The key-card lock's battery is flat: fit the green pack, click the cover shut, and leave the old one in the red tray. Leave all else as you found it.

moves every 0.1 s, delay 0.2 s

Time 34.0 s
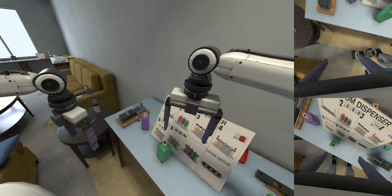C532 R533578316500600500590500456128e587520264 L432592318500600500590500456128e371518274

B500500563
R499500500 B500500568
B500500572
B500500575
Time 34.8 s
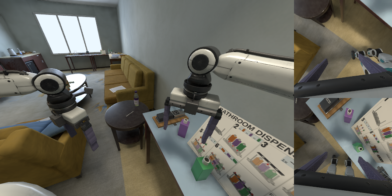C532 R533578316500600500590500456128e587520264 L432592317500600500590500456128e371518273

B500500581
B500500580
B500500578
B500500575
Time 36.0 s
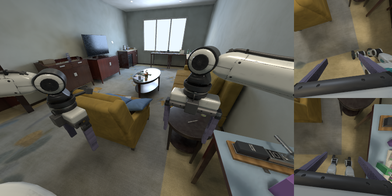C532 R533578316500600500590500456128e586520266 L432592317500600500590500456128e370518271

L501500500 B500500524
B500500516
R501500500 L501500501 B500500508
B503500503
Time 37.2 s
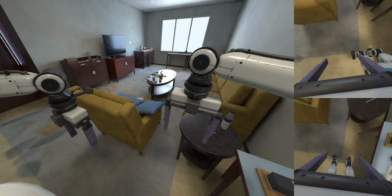C532 R533578316500600500590500456128e588520267 L432592318500600500590500456128e372519277

B550500507
B541500506
B529500504
B516501502
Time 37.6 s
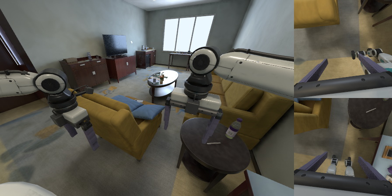C532 R533578315500600500590500456128e588520265 L432592317500600499590500456128e372519275

B505500498
B500500492
B501500482
B504500471
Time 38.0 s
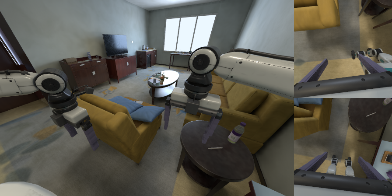C532 R533578316500600500590500456128e587520263 L432592318500600499590500456128e371519275

L501500501 B506500462
R502500500 B507500453
L501500500 B507500445
B508499438
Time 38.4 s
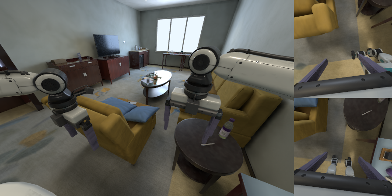C532 R533578316500600500590500456128e588520262 L432592318500600500590500456128e372519277

B509499433
B510499428
B510500425
B510500423
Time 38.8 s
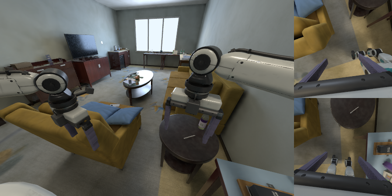C532 R534578315500600500590500456128e589520261 L432592318500600500590500456128e373519279

B510499422
B511499422
R501500499 B510499424
B509499427
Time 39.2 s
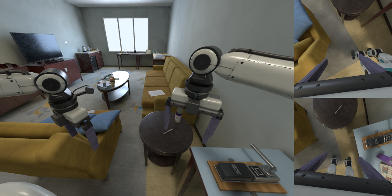C532 R534578315500600500590500456128e587520264 L432592318500600499590500456128e371519275

B509499432
B508500438
B507500444
R499500500 B506500452
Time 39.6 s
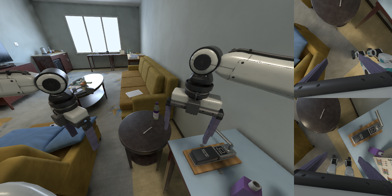C532 R534578315500600500590500456128e587520263 L432592318500600499590500456128e371519275

B506500461
B504500470
R499500501 L499500500 B503500480
B501500490
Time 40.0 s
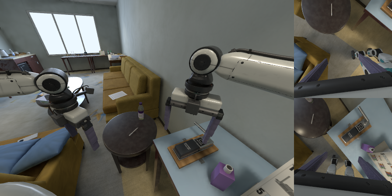C532 R534578315500600500590500456128e588520263 L432592318500600500590500456128e372519276

hold
R499500500
hold
L500500500
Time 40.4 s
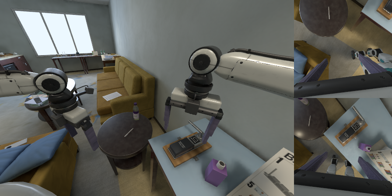C532 R534578316500600500590500456128e587520264 L432592318500600500590500456128e371519274

hold
hold
R507501491500504500460 L507501508500501500460
R515503483500508500460 L514502517500503500460
R519504479500511500460 L518503521500505500460
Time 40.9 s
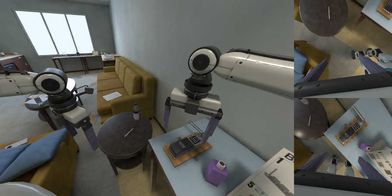C532 R534578315500600500589500455128e589520263 L432592318500600500590500456128e371521277

R520504477500512500500 L518503522500505500500
R520504476499512500460 L518503522500504500471e525578544
R523505473499513500460 L522504526500504500500e536566542
R530506465499517500472 L531504534501507500500e543542542
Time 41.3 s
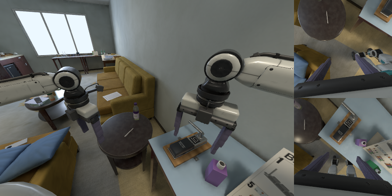C532 R542579305500600501581500441092e600521255 L440593327500600499587499450088e377548295

R536506459499520500500 L539504537501509501500e543518540
R537507457499521500500 L544504534501509501500e543503537
R534506460499519500500 L549505529501510500500e540494532
R529505466499516500500 L553506520501510499500e539487528
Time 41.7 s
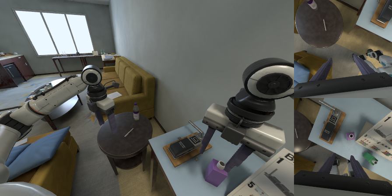C532 R556582290500600501562500421060e614523238 L454595342500600499581499441088e397559312

R522504474499513500500 L556506511501510499500e537481524
R514503483499508500500 L557506502501510499500e537477521
R508502490499504500500 L557505495501509499500e536480517
L556505492501509499500e541490514
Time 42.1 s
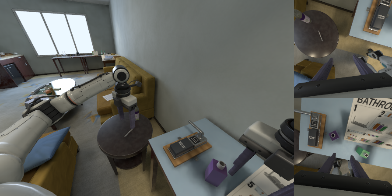C532 R567584276500600500542501409060e622525224 L481598348499600499570500428082e414552324

L557505490501509499500e546498511
L557506489501509499500
L556505489500508499500
L556505489500508499500
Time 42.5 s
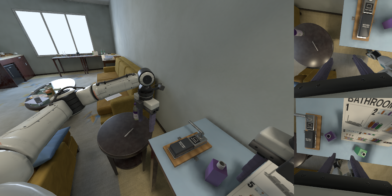C532 R568584274500600500540500408060e622525223 L503599345499600500560500420082e435549329

L556505489501509499500
L556505489501509499500
L554506490500508499500
L547509491500507499500
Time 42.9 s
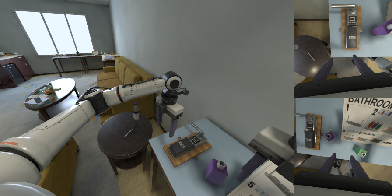C532 R568584274500600500540500409060e622525223 L528602340499600500549500413082e459549327

L536515493501506499500
L521523497e517506492
R500500500 L509526499500501499500e506509496
R500500500500501500500 L503520500e501507499
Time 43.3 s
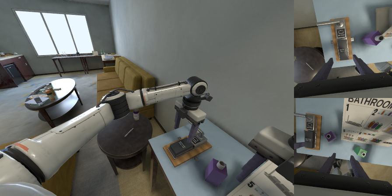C532 R568584275500600500540500409060e622525223 L546607336499600500540500409082e474550322

L501512500e499506500
L500504501
hold
hold
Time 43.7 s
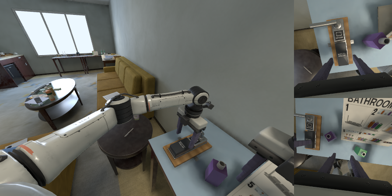C532 R568584274500600500540500408060e622525223 L548615336500600500540500408082e474553322

hold
L500510501
L500520503500500500492
L500525503
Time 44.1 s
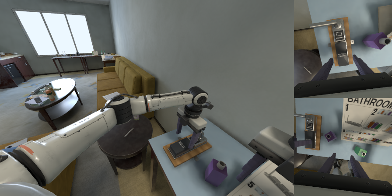C532 R568584275500600500540500408060e622525223 L548616336500600500540500408082e474554322

L500526502
L500526501
L500524501
L500519500
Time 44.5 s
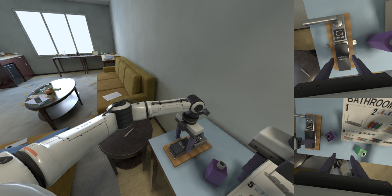C532 R568584275500600500540500408060e622525223 L548629337500600499540499408074e475559320

L500512500
hold
L501501500
L501500500501501500460
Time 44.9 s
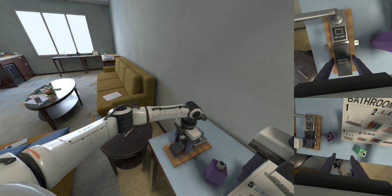C532 R568584275500600500540500408060e622525223 L548634337500600500540500408074e475562319

L500500500500501500460
L500500500500500500460
L500500500500499500460
L500500500500500500490
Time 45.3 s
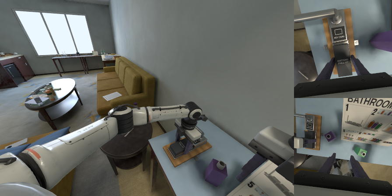C532 R568584275500600500540500408060e622525223 L548634337500600500539500408056e475562319

L500500500500500500490
L500500500500499500490
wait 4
L500493500
L500486500
L501479500
R499501501500500500492 L499479500
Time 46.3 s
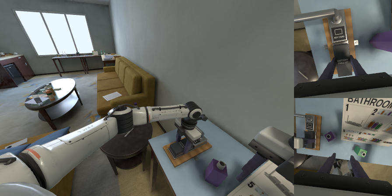C532 R568584274500600500540500408060e622525222 L548631337500600500540500408055e474561319

R496505510 L497472501e497483506
R492510520 L492467504
R486516533 L479475511
R482521544 L465487517
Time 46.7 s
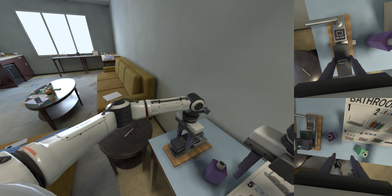C532 R567587279500600499540499408060e621525227 L546619338500600500540500408055e473555322

R479523549e477505542 L455493523
R479523551 L449496525
R479524551 L447496525
R479525551 L447496525500500501500
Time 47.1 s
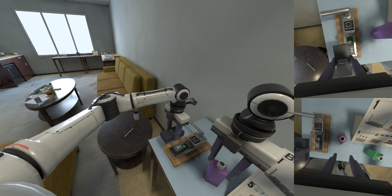C532 R558596299500600499540499408052e610528246 L528615347501600500540500408055e455554327

R479524551 L448497525e458496502
R479524551 L451497524e461494500
R480525548 L459497521
R483527544 L467497516
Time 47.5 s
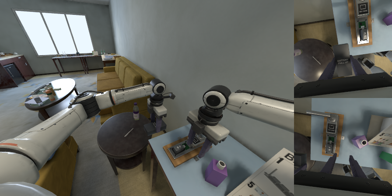C532 R549607321500600498540499408052e594535262 L505613358500600500540500408055e436553329

R489530530 L478498511
R494531516 L487499507
R498524507e493510503 L494499503
R500515502
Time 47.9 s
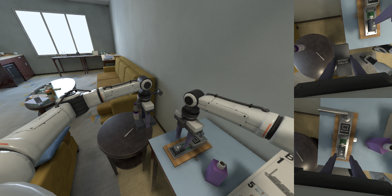C532 R543620335500600499540499408052e580543270 L495612363500600499540499408055e429552328

R500506501
R500502500
hold
hold
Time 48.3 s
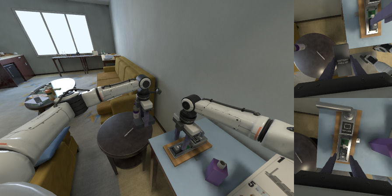C532 R543623335500600500540500408052e579544271 L494611364500600500540500408055e429552328

R500506500
R500512500
R500516500
R500517500
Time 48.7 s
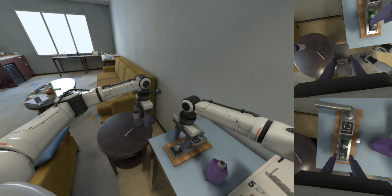C532 R543626335500600500540500408052e579545271 L494611364500600500540500408055e429552328

R500513500
R500508500
R500504500
hold
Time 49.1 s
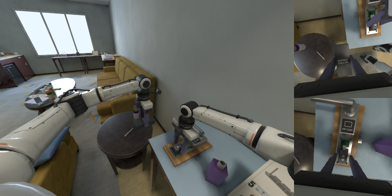C532 R543631335500600500540500408052e578549271 L494611364500600500540500408055e429552328

hold
R500500500500500500460
R500500500500500500460
R500500500500500500460
hold
R500500499500500500463
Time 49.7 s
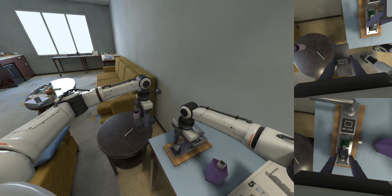C532 R543632335500600500540500408048e578549271 L494611364500600500540500408055e429552328

hold
hold
hold
hold
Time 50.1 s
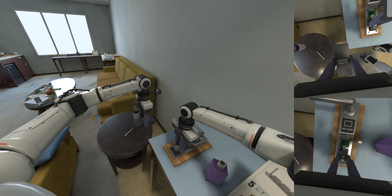C532 R543632335500600500540500408028e579549271 L494611364500600500540500408055e429552328

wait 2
R500488500
R500475500
R500459500
R502448500e505470499 Le500501500
R508442500500499500500e506467497
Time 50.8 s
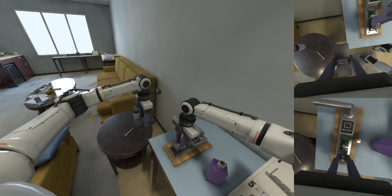C532 R543618335500600500540500408028e580544270 L494611364500600500540500408055e429552328

R516444500e508470494
R527450499500498500500
R538457499500498500500
R548469498499497500500
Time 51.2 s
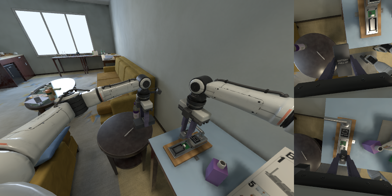C532 R553595335500600500542500409028e585530267 L494611364500600500540500408055e429552328

R555479498499496500500
R558488499500496499500
R559494499500496499500e516497488
R559497498500496500500e514498489
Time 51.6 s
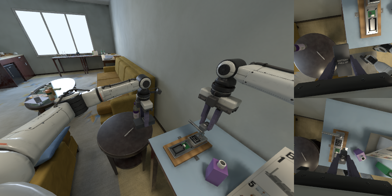C532 R577586334500600500547500412028e593527262 L494611364500600500540500408055e429552328

R559496498500497500500e510500491
R560497495500497499500e508501494
R559498492500496499500e507501494
R557498487500495499500
